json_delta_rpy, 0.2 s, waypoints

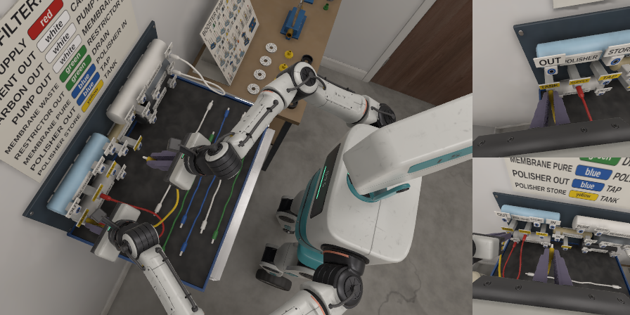R 580 123 254, 71 0 -71, 0 -100 0, 12. L 684 318 145, 70 -1 -71, -1 -100 0, 13. Base. Camera 344 349 1030, 5 -38 -92, -93 -36 10

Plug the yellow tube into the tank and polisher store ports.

{"right": {"position": {"x": 6.1, "y": 0.0, "z": -4.3}, "rotation": {"roll": -0.4, "pitch": 0.2, "yaw": 0.1}, "grip": 0.00}, "left": {"position": {"x": 4.1, "y": 1.6, "z": 0.0}, "rotation": {"roll": 0.0, "pitch": -0.5, "yaw": 0.6}, "grip": 0.00}, "base": {"forward": 1.1, "left": 0.1, "turn_left": -0.1}}
